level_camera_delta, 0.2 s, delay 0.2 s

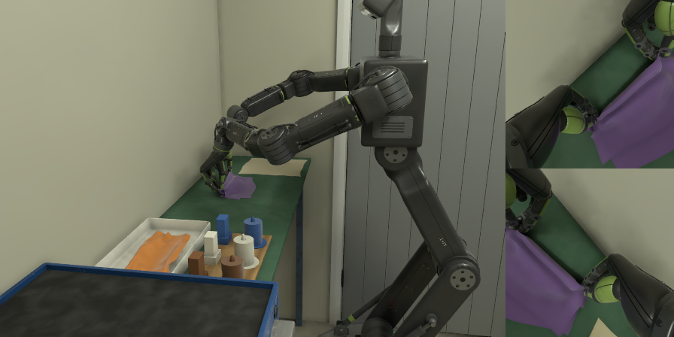R -110 500 1695, 27 96 1, -96 27 -5, 0, tips 11 37 126, 23 47 124, 7 52 127, -10 43 56, -22 42 51. L -128 503 1514, 25 97 -6, 92 -26 -29, 0, tips 15 -42 125, 25 -50 125, 6 -50 126, -10 -43 56, -22 -42 51. Base. Camera 532, -1 28 96, 100 2 0

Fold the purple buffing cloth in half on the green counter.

R482502502499494501500t509544476i495485492m497477485r500500500l500500500 L501500499500497501500t505461478i493518491m497520487r500500500l500500500 B500500500
